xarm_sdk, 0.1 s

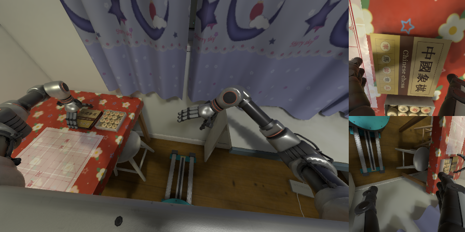R 500 -53 163, 0 57 -82, 0 82 57, 126, tips 0 -75 145, 23 74 147, 0 74 147, -23 74 147. L 581 669 38, -1 -1 -100, 100 -8 0, 126, tips 0 93 132, 23 -94 134, 0 -94 134, -23 -94 134. Base. Head 5 50. Camera 127 7 651, 64 6 -77, 9 -100 0
right.set_servo_cartesian([499.8, -52.5, 163.1, 144.9, 0.2, 179.9])
right.set_gripper_position(850)
right.move_thumb(0.0, -75.5, 144.9)
right.move_index(23.0, 74.3, 146.5)
right.move_middle(0.0, 73.9, 146.6)
right.move_ring(-23.0, 74.4, 146.5)
left.set_servo_cartesian([580.9, 668.7, 37.6, -179.7, 0.4, 85.6])
left.set_gripper_position(850)
left.move_thumb(0.0, 93.5, 132.5)
left.move_index(23.0, -93.8, 134.1)
left.move_middle(0.0, -93.8, 134.1)
left.move_ring(-23.0, -93.8, 134.1)
base.move(0.0, 0.0, 0.0)
head.move(4.9, 49.9)

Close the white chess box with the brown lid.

right.set_servo_cartesian([499.7, -52.7, 163.2, 144.9, 0.2, 179.9])
right.move_thumb(0.0, -75.3, 145.0)
right.move_index(23.0, 74.4, 146.7)
right.move_middle(0.0, 73.4, 146.7)
right.move_ring(-23.0, 73.8, 146.0)
left.set_servo_cartesian([581.9, 668.0, 20.2, -179.9, 0.2, 85.7])
left.move_thumb(0.0, 90.4, 134.6)
left.move_index(23.0, -93.4, 134.2)
left.move_middle(0.0, -93.4, 134.2)
left.move_ring(-23.0, -93.4, 134.2)
base.move(0.2, 0.0, 0.0)
head.move(4.8, 49.9)
